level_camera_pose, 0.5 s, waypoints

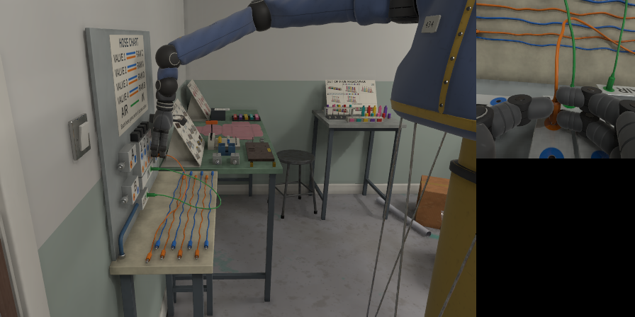R -291 430 1309, -15 99 0, 5 1 -100, 3, tips 0 -14 160, 15 10 161, -15 12 162. Base. Camera 606, 0 32 95, 100 -1 0
R427608577485599500505501400003t500500500i500500500m500500500 B500500500

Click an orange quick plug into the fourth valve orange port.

R424607577485599499506500400000t500518488i500486492m500482490 B500501500
